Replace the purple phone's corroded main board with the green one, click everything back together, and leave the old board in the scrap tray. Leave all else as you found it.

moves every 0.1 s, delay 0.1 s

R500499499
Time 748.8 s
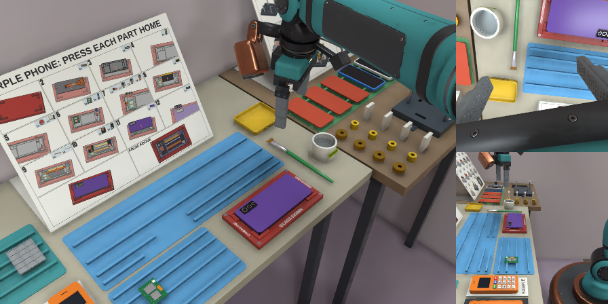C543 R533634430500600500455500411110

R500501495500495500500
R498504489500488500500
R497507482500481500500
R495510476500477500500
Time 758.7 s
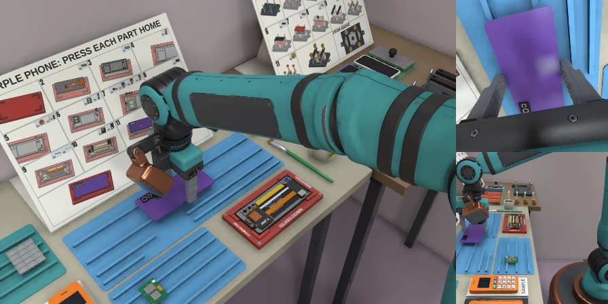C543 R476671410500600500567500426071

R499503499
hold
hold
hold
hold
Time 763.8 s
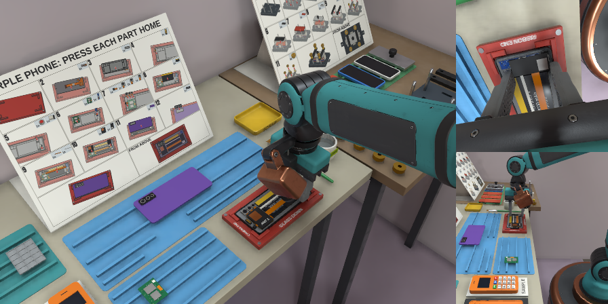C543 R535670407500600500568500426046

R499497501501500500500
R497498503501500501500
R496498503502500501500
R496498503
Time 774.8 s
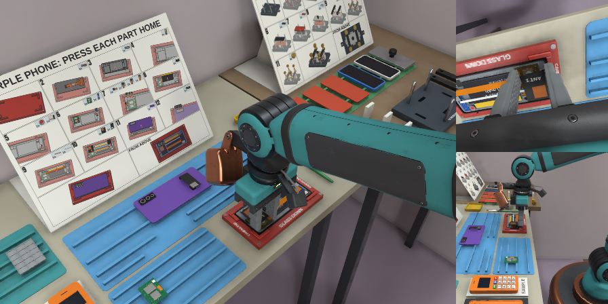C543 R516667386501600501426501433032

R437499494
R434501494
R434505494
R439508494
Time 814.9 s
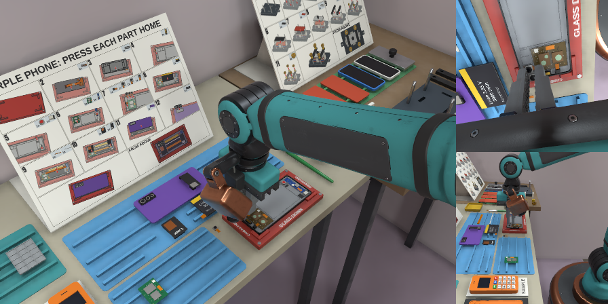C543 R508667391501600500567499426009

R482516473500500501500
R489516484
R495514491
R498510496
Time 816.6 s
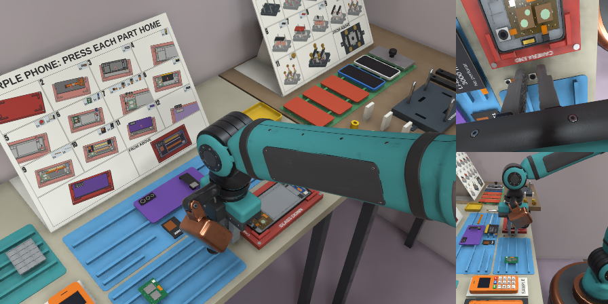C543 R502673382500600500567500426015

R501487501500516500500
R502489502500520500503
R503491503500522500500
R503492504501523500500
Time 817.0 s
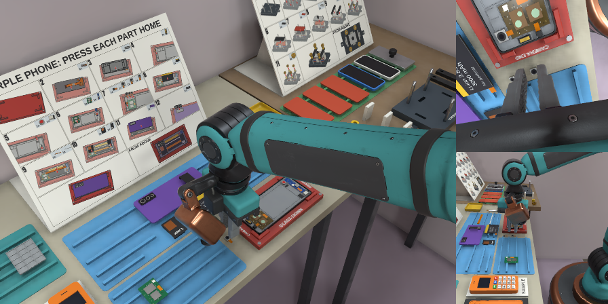C543 R502669383500600500551499414018

R504493505501523500500
R504494505501523500500
R504495506500523501500
R505495506500523501500
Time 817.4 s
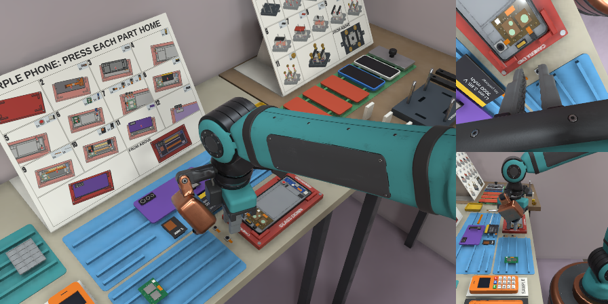C543 R503668384501600500532500405018

R505496507500523500500
R505496506500523500500
R505497506500523500500
R505497506500523500500
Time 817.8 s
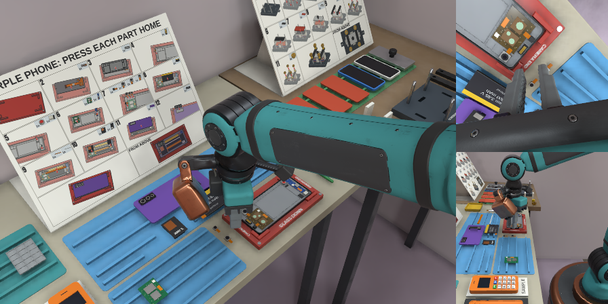C543 R505667387500600500504500400018

R505498507500523500500
R505498507500523500500
R505498507500523500500
R505498507501523500500
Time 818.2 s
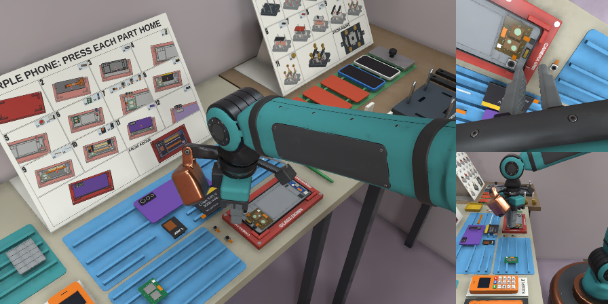C543 R506666389500600500479500402018

R505499507501523500500
R505499507501523500500
R505499507500523500500
R505499507500523500500
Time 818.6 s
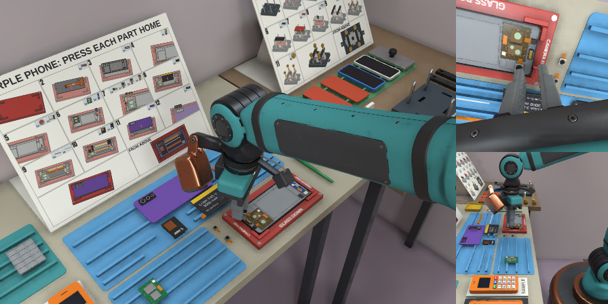C543 R508666391500600500456500410018

R505500507500523500500
R505500507500522500500
R504501506500521500500
R504502505500520500500
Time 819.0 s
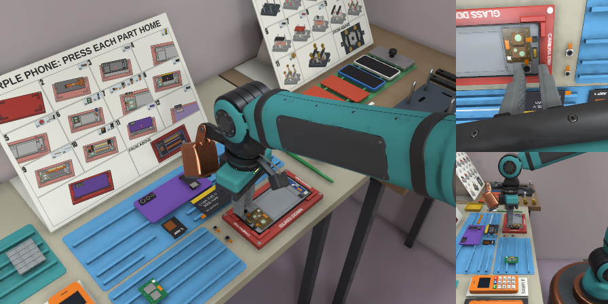C543 R509667393500600500436500424018

R503502503500514500500
hold
R501499500501503500500
R501499500
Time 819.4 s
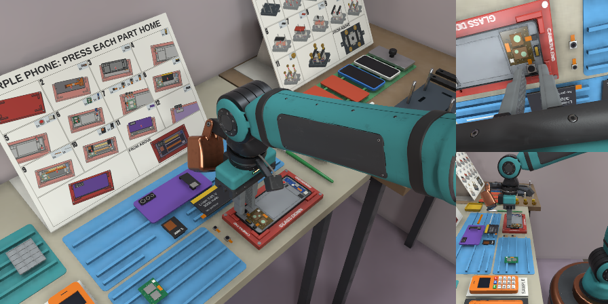C543 R510667394500600500427500432018

hold
hold
R501502500
R501505500
R501507500
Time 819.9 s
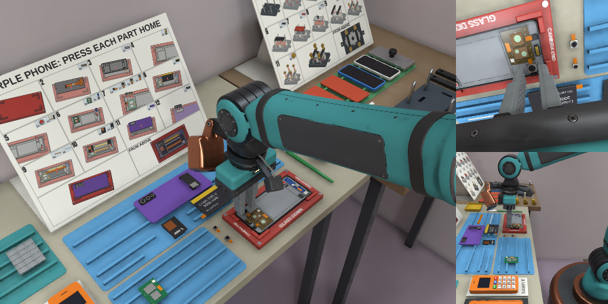C543 R510668395500600500426500432018

R501507500
R501505499
R501504499
hold
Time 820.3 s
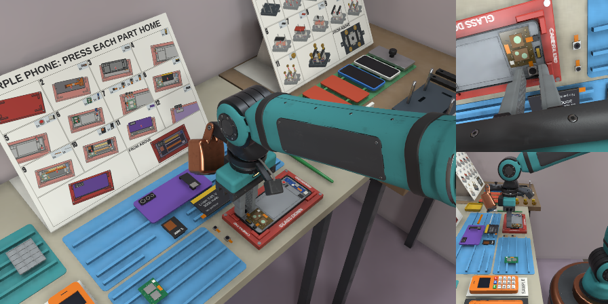C543 R510670395500600500426500432018

hold
hold
R500500499500500500497
hold
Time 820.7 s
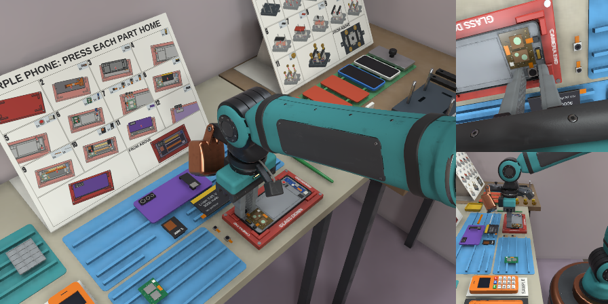C543 R510670395500600500426500432018

R500500499500500500497
hold
R501500500500500500497
hold
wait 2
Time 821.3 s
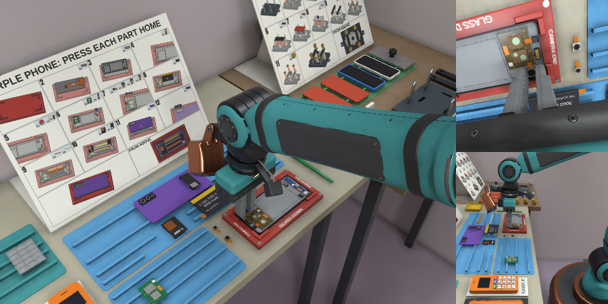C543 R510670395500600500426500432011

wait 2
R502500501501500499497
R503500502
R504500503
R505500503501500499500
hold
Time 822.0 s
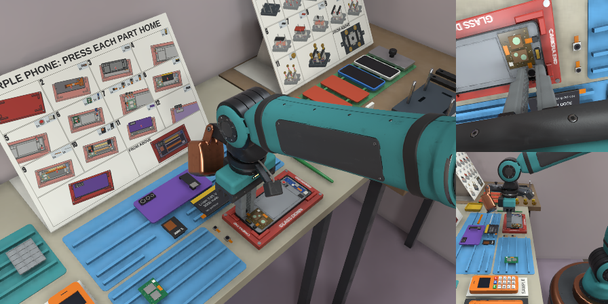C543 R510670395500600500426500432011

hold
R502500501
R500500499500500500500
R500498499
R500495499
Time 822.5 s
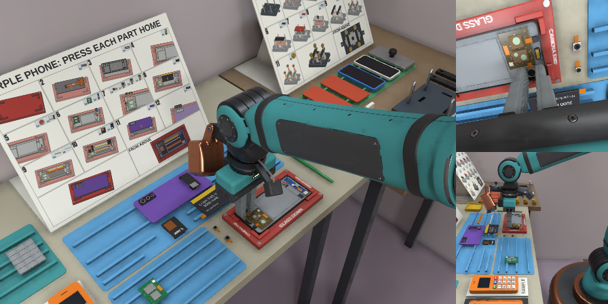C543 R510670395500600500426500432011

hold
hold
R501497499
hold
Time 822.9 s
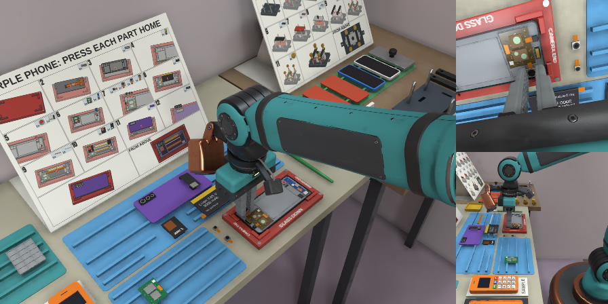C543 R510669395500600500426500432011

hold
hold
R500496498
R500492494
R498491485
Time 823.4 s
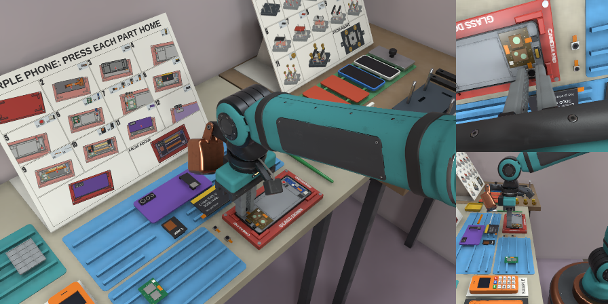C543 R509669394500600500426500432011

R496492473
R494498459
R493504450
R494511455
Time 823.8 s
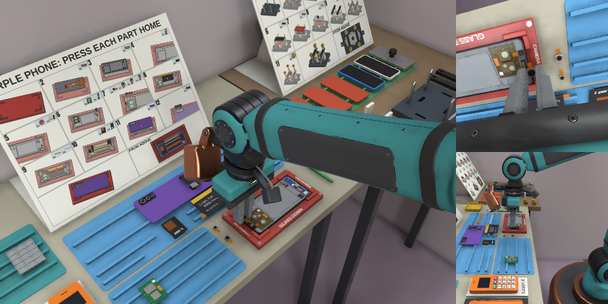C543 R508667386500600500426501432011

R496516466
R497517480
R499515489
R500511495
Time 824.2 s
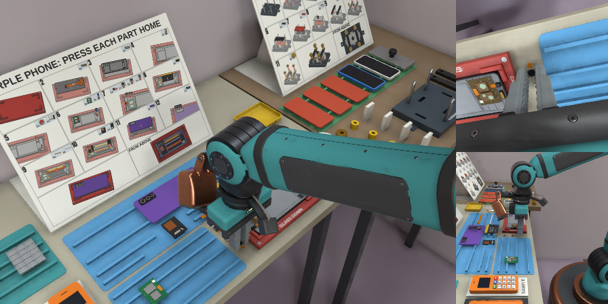C543 R506673376500600501426501432011

R501507498
R500504499
hold
hold
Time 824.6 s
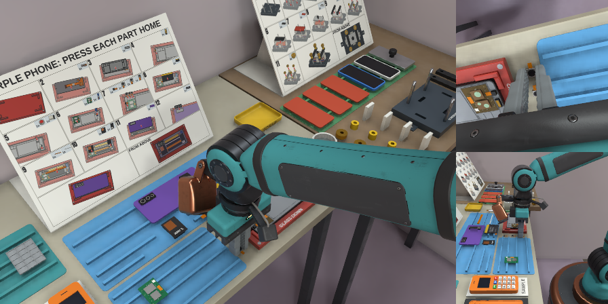C543 R506674375500600500426500432011

R500501499500500500508
hold
hold
hold
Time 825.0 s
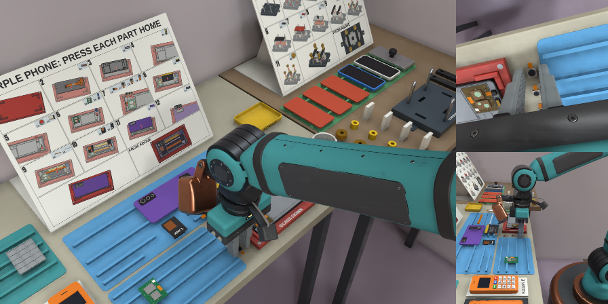C543 R506674375500600500426500432019

R500500499
R500496499
R501491500
R505481504501500500500
R510474509501500499500
R518476517502500498500
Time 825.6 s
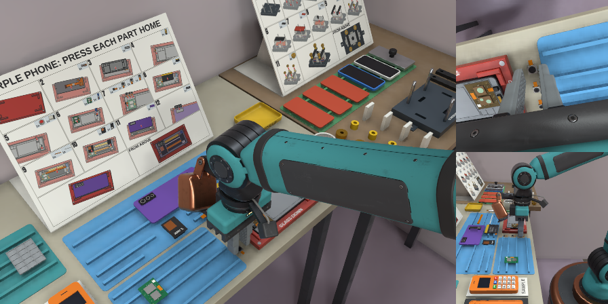C543 R507671376500600501426501432019

R523483524503500497492
R523493523503500497500
R518499519503500497500
R511501511
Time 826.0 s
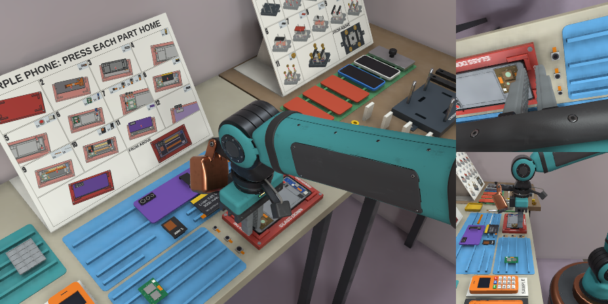C543 R513667383503600503426504432011

hold
hold
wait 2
R501502500
R502505500
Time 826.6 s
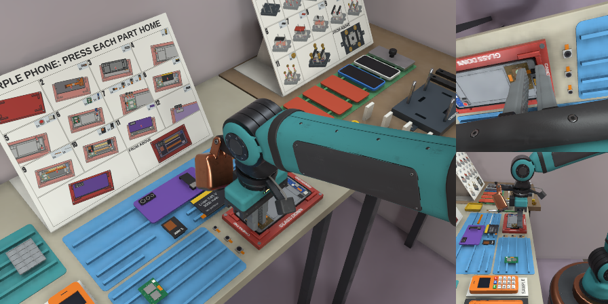C543 R515667384504600504427506432011

R502507500
R501507500
R501506500
hold
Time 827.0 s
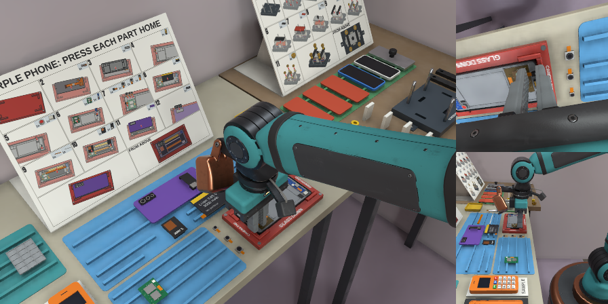C543 R515669384504600504427506432011

R501502500
hold
R500500499500500500497
hold
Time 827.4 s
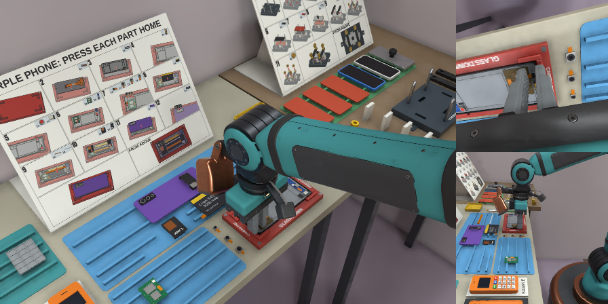C543 R515670385504600504427506432011

R501500500500500500497
hold
hold
hold
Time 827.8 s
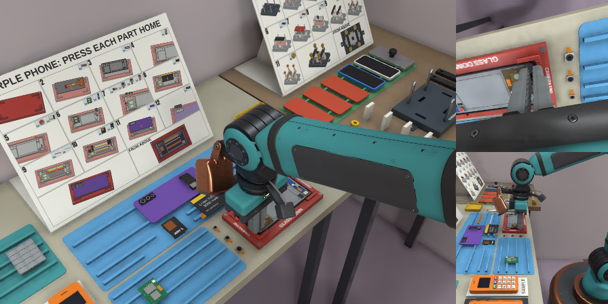C543 R515670384504600504427505432005

R502500501501501499500
R503500502502501498506
R504500503
R505500504
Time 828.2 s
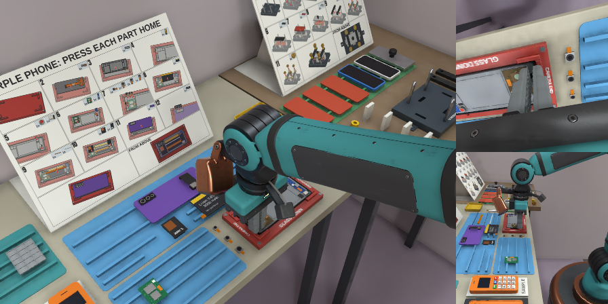C543 R515670384505600504426507433005

hold
hold
R503500501501500499500
R501500499501500500500
R500497499500500500500
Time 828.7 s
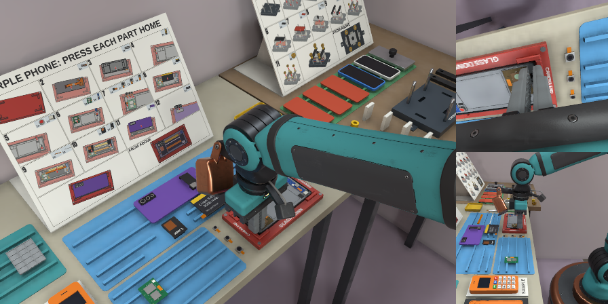C543 R515670384504600504426506433005

R500495499
hold
hold
hold
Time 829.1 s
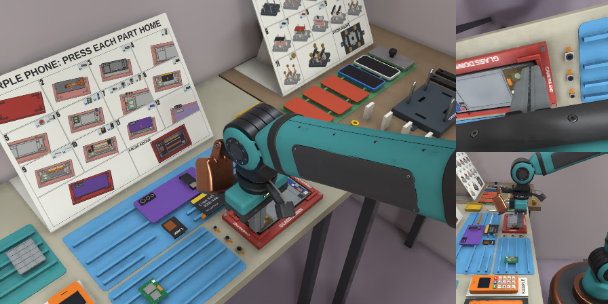C543 R515670384505600504426506433001

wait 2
R501497499
R501495499500500500511
R500493499
R500493499
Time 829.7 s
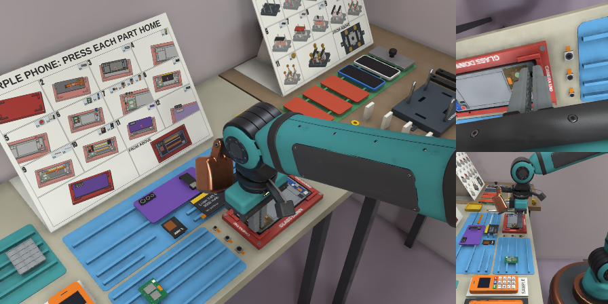C543 R515669384505600504426506433012

hold
hold
hold
hold
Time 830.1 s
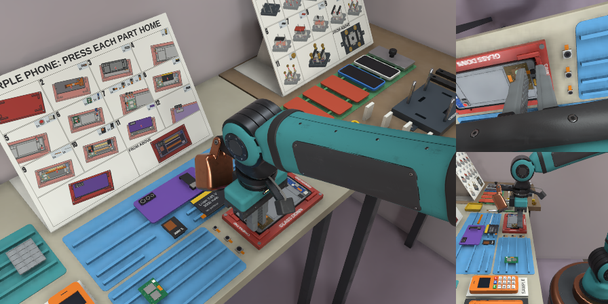C543 R515667384505600504426506433012

R501501500
R502504501
R502507501
R502507500
R501506500
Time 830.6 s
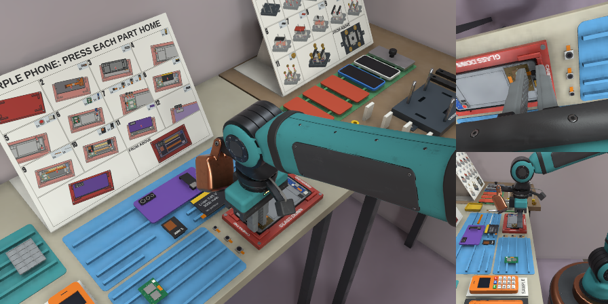C543 R515669384505600504426506433012

R500504499
R500502500
hold
R501500500500499500497
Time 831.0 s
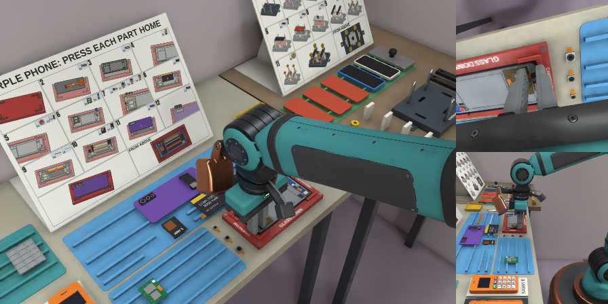C543 R515670384505600504426506433012

hold
R501500499500500500497
hold
R501500500
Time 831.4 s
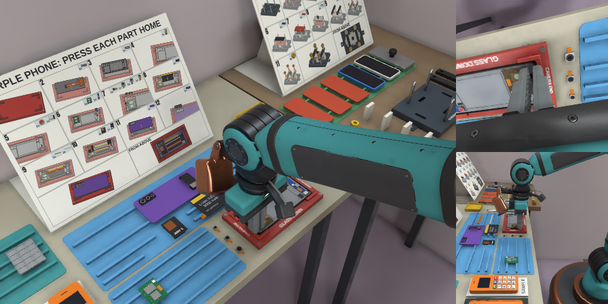C543 R515670384504600504426506432005

R501500500501500500500
hold
R501500500501500500507
hold
R501500500500500500500
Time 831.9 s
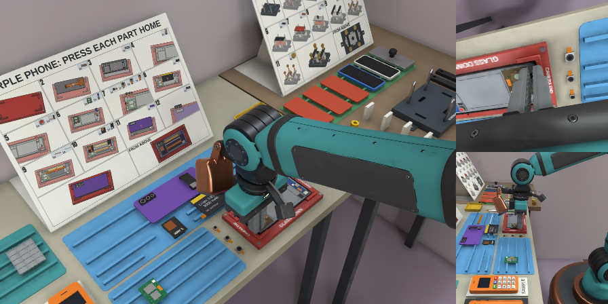C543 R515670384504600504426506433005

hold
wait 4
R502500501
R503500502501500499500
R505500503
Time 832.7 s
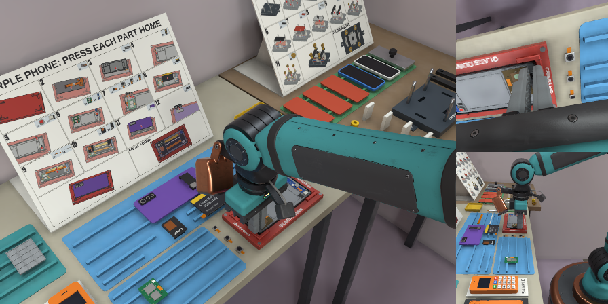C543 R515670384504600504426506432005

R506500504502500498500
R506500504
hold
R503500502501500499500
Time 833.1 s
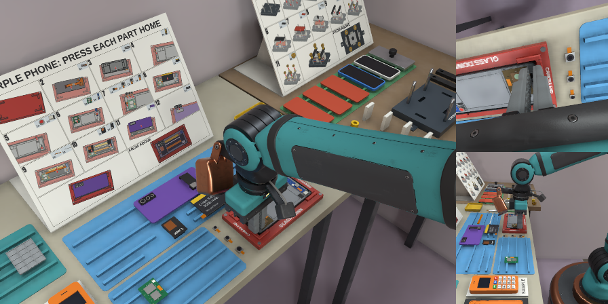C543 R515670384504600504427506432005

R500500499500500500500
R500497499
R500495499
hold
